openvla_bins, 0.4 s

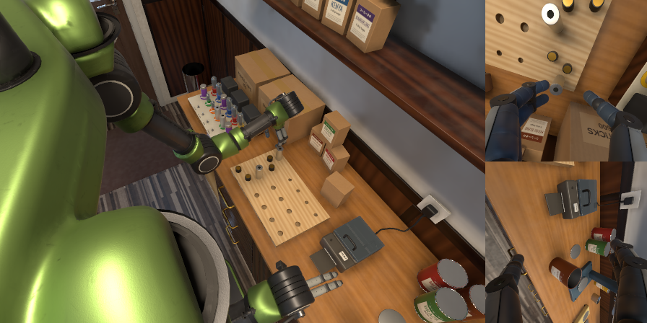R 193 353 715, 65 23 72, 67 -62 -41, 126, tips 0 -75 146, 12 74 147, -12 74 147. L 131 -95 1112, 6 62 78, -64 -58 51, 52, tips 0 35 146, 12 -33 146, -12 -34 146. Base. Camera 996, -2 -59 -81

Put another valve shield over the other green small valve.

128 128 128 128 128 128 255 128 128 128 128 128 128 128 128 128 143 143 146 129 126 126 105 128 128 128 128 128 128 128 128 128 128 128 128
